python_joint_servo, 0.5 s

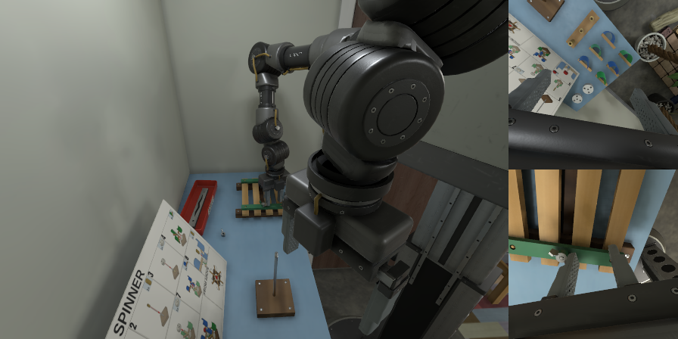R joints 11 86 -84 118 -20 -30 19, 138 -504 65, 0 0 -100, -99 16 0, 42. L joints 134 -9 -131 104 -33 33 -157, 457 -9 424, 0 0 -100, 0 100 0, 110. Torso joints 935. Base. Camera 628 102 687, -47 -71 -53, -83 56 -1
right.servo_j([0.184, 1.504, -1.462, 2.051, -0.345, -0.525, 0.330])
right.gripper.move(0.042)
left.servo_j([2.344, -0.160, -2.292, 1.809, -0.584, 0.570, -2.739])
left.gripper.move(0.110)
torso.move(0.935)
base.move(0.000, 0.000, 0.000)

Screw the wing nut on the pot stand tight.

right.servo_j([0.341, 1.495, -1.525, 1.986, -0.436, -0.451, 0.355])
left.servo_j([2.343, -0.162, -2.291, 1.810, -0.584, 0.567, -2.737])
torso.move(0.936)
